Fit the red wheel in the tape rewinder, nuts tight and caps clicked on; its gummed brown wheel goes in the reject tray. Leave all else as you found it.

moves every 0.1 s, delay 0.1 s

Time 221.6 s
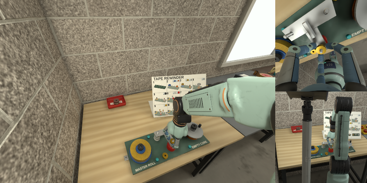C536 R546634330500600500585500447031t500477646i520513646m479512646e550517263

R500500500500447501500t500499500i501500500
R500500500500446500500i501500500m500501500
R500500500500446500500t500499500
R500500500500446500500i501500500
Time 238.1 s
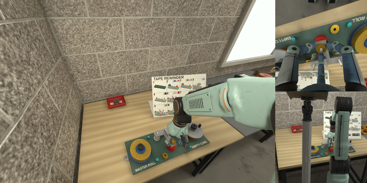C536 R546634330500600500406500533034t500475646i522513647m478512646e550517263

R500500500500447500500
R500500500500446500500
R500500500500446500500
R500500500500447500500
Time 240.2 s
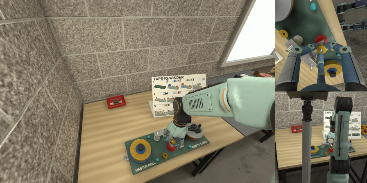C536 R546635330500600500427500432025t500481646i519509646m482511646e550517264

R500500500500553500500
R500500501500553500500
R499500501500553499500
R499500501500554499500i480491490
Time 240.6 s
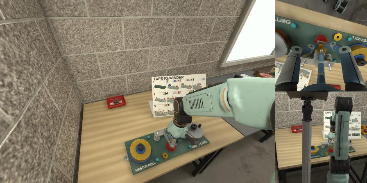C535 R547635330500600500400500506023t500481646i518509646m482510646e550517264

R500500501500554500500
R500500501500553500500
R500500501500553500500
R500500501501554499500
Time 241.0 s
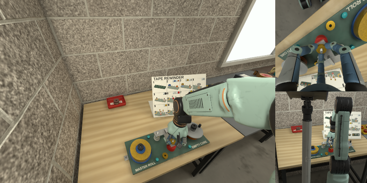C535 R546635330500600500444500583023t500481646i518509646m483510646e550517264

R500500501501553499500
R500500502500553500500
R500500502500553500500
R500500501500553500500
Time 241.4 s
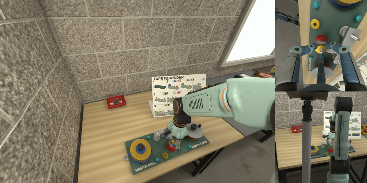C535 R546635330500600500512500599023t500480646i518508646m483510646e550517264

R501500501501554500500
R501500501500554499500
R500500501500553499500
R500500501500553500500
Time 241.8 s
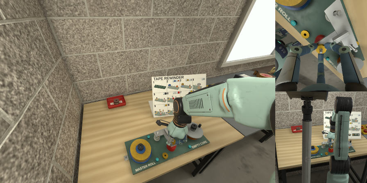C535 R546635330500600500586500552023t500480646i518508646m482509646e550517264

R501500501500553500500
R501500501500553499500
R501500501500554499500
R500500501501554499500
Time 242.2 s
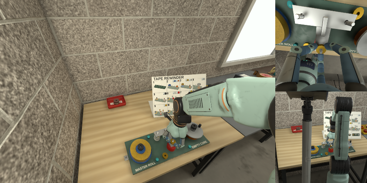C535 R546635330500600500596500474023t500480646i517509646m482509646e550517264

R500500500501553499500
R500500500500552500500
R501500500500544500500
R500500500500533500500
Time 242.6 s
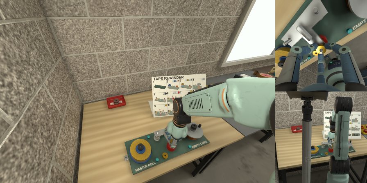C536 R546635330500600500549500413023t500481646i517509646m482510646e550517264

R500500500500519500500
Rt500512495i484492492m516493493
Rt500509496i487494494m513495495
hold
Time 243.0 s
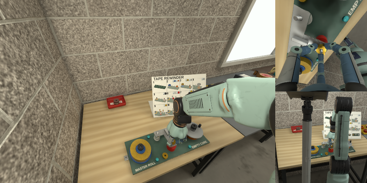C536 R546635330500600500527500404023t500481646i517509646m482510646e550517264

Rt500507497i490495495m510496496
R500500500500498500500t500502499i497498499m504498499
R500500500500494500500t500499500i501500500m499500500
R500500500500484500500t500497500i503501500m498502500
R500500500500473500500t500497500i503501500m497502500
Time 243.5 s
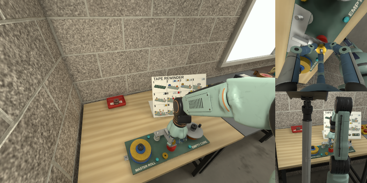C536 R546635330500600500531500405026t500480646i518510647m480510647e550517264

R500500500500462500500
R500500500500454500500t500498500i502501500m499501500
R500500500500450500500t500498500i502501500
R500500500500450501500i501501500
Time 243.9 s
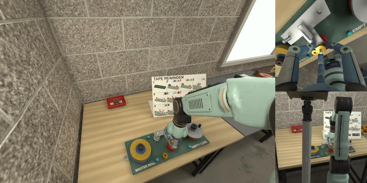C536 R546635330500600500582500443032t500476646i521511647m478512647e550517264

R500500500500449501500i501501500
R500500500500449500500m500501500
R500500500500450500500
R500500500500450500500
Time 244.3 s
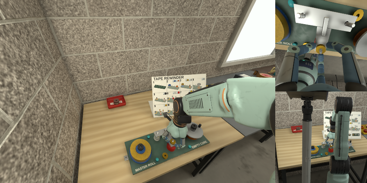C536 R546635330500600500600500507034t500475646i522512647m478512647e550517264

R500500500500449500500
R500500500499449500500
R500500500499449500500
R500501501500449501500
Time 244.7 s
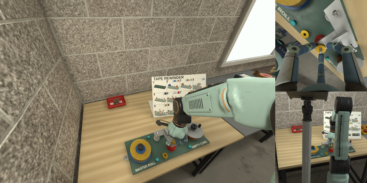C535 R546635330500600500559500581033t500475646i520513646m478513647e550517264

R500501501500449501500
R500500500500450500500
R500499500500449500500
R500500500500449500500
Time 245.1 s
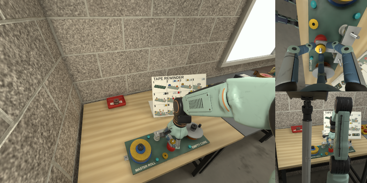C536 R546635330500600500486500599034t500475646i522512647m478513647e550517264

R500500500500449500500
R500500500499449500500
R500500500499449500500
R500500500500450500500
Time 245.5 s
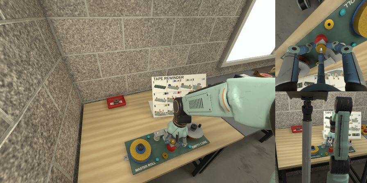C536 R546635330500600500421500561034t500475646i522512647m478513647e550517264

R500500500500450500500
R500500500500449501500
R499501500500449501500
R499501500500451500500
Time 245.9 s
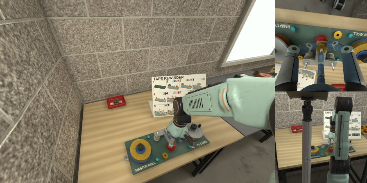C535 R546635330500600500400500498033t500475646i522512647m479512646e550517264

R500500500500458500500
R500499500500468500500
R500500500500482500500
R500500500500494500500
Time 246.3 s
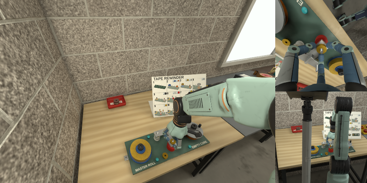C536 R546635330500600500421500439034t500475646i522512647m478513647e550517264

hold
hold
Rt500504501i496498500m504497500
R500500500500502500500
R500500500500505500500t500504500i495498500m505497500
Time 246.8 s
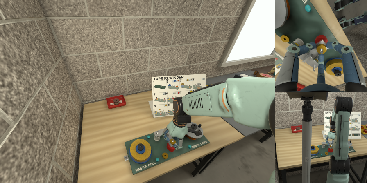C536 R546635330500600500424500435031t500477647i521512647m480512647e550517264

R500500500500510500500t500506500i499500500m505497500
R500500500500520500500t500504500m501500500
R500500500500530500500t500506497i491496496m508495496
R500501500500540500500t500511494i483491492m514491492
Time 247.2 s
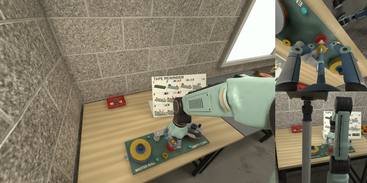C536 R546635330500600500414500449027t500480648i521511647m482511648e550517264

R500500500500549499500
R500500500500553499500t500511495i483492492m514491492
R500500500500554500500t500512494i482491491m515490491
R500499500500555500500t500514493i480491489m517489490
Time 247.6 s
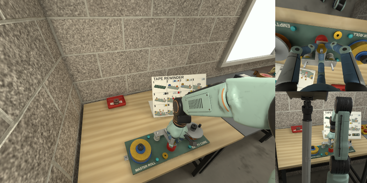C536 R546635330500600500401500516024t500481646i519510646m484510646e550517264

R499499500500555500500i479490489
R499500501500554500500i479491489
R500500501500554499500t500515493i480491490
R500499501500554499500
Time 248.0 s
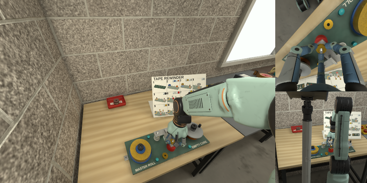C535 R546635330500600500445500584023t500480646i518509646m483509646e550517264

R500499501501554500500
R500500501501554500500
R500499501500554499500
R500499501500554499500
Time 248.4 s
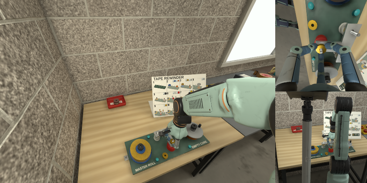C535 R546635330500600500533500594023t500480646i518509646m483509646e550517264

R500500501501553500500
R500499501501547500500
R500499502500540500500i479494490m516487490
R500500502500534500500
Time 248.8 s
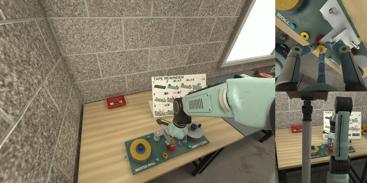C535 R546635330500600500589500546023t500480646i519506646m485512646e550517264

R500499502500529500500i478498490m514484490
R501499502500524499500m513483490
R501500501500520499500i478500491m513480490
R501500500501516500500i480502492m513479489
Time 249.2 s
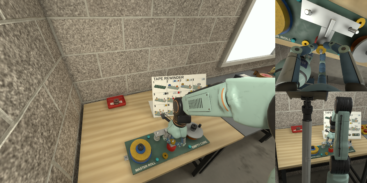C536 R546635330500600499599500511023t500480646i518504645m485514646e550517264

R501499499501512500500i480504492m512477489
R500499499500507500500
Ri479505492m511475488
hold
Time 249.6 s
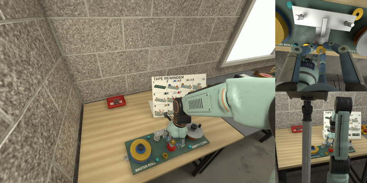C536 R546635330500600500600500493023t500481646i517504645m485515646e550517264

Ri479506492
Rt500512494i485501494m512483491
Rt500504499i495501499m504494498
Rt500499500i501500500m499501500
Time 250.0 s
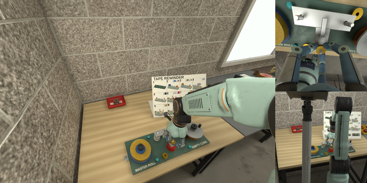C536 R546635330500600500600500493023t500480646i518505645m485515646e550517264

Rt500497500i503502500m497501500
Rt500495500i504503500m495502500
Rt500494500i504507500m493500500
Ri503507501m495498500
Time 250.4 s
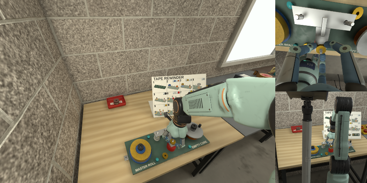C536 R546635330500600500600500493031t500476647i521506646m481517647e550517264

Rt500498500
R500499500i501503501
R500493500m499499500
R501485501500498500500i500501500
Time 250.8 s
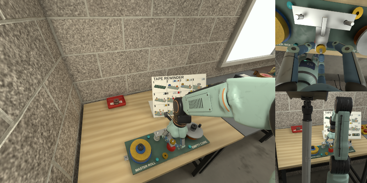C536 R546634330500600500600500493038t500473647i523512647m477515647e550517264

R501477503500488500500
R502473506500476500500
R504479509500463500500
R506488513500454500500
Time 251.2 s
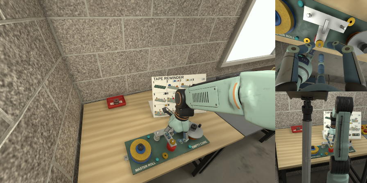C535 R547624332500600500596500528038t500473647i523513646m477514647e551515259

R506493515500452500500
R506496514499451500500
R506497513499450500500
R506497513500451500500
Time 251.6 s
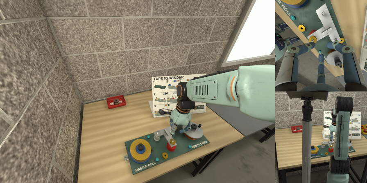C536 R550621338500600500560500580038t500473647i523513646m477514647e551516262

R507498514500451501500
R507499514500450501500
R506500514500451500500
R506500514501451500500
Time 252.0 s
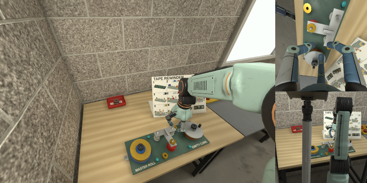C536 R552620344500600500488500599038t500473647i523513646m477514647e552518267

R506500514500451500500
R506501514500450500500
R506502514500450500500
R506502514500450500500
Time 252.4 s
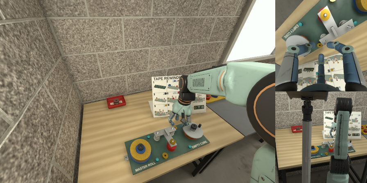C536 R555621350500600500424500565038t500473647i523513646m477514647e552520272

R506503514500450500500
R506504513500451501500
R506504513500450501500
R506506513501450500500
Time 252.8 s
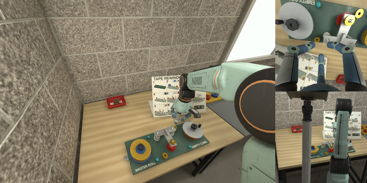C536 R558622356500600499400500494038t500473647i523513646m477514647e553523277

R506511512501451500500
R505517511500454500500
R503526507500471500500
R501531503
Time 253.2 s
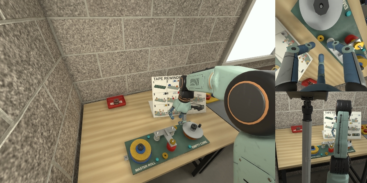C536 R560630361500600499429500430038t500473647i523513646m477514647e554528285

R500525500
R500516499500500500500
R500507499
hold
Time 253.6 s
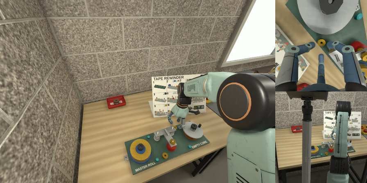C536 R560638361500600499430500429038t500473647i523513646m477514647e555531288

hold
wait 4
R499507500
R499515500
R499519500
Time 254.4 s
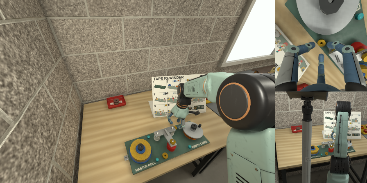C535 R560639361500600500429500429038t500473647i523513646m477514647e554531288

R500520500
R500517499
R500511499
R500505500
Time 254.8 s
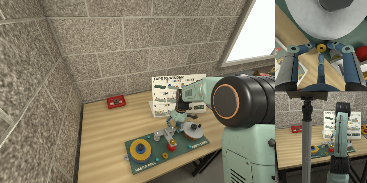C536 R560647361500600499429500429038t500473647i523513646m477514647e555534292

hold
hold
hold
Rt500505500i496498500m504497500
hold
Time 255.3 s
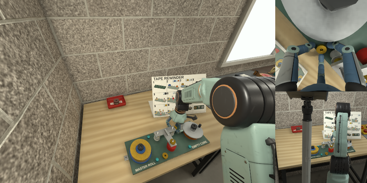C536 R560648361500600500429500429038t500473647i523513646m477514647e555535292

Rt500505500i496498500m504497500
Rt500505500i496498500m504497500
Rt500505500i496498500m504498500
Rt500505500i499500500m505498500
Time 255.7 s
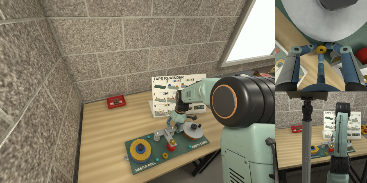C536 R560648361500600500429500429026t500480647i519511647m481511647e555535292

Rt500505498i493496497m507496497
Rt500510494i486492492m514492492
Rt500515492i480488488m519488488
Rm518489489
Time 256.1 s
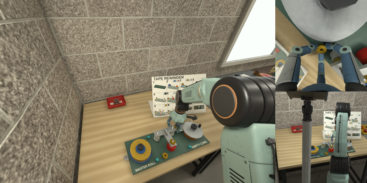C536 R560648361500600500429500429024t500481646i518510646m483510646e555535292

R500496500i481490490
R500490500
R500479500
R500466500
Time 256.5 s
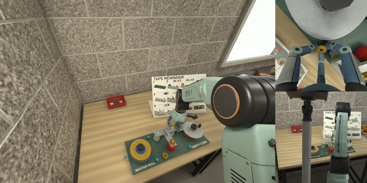C536 R560644361500600500429500429023t500481646i518510646m483510646e555533290

R500459500500499500500
R500458500500498500500
R496462496500491500500
R489471488500478500500
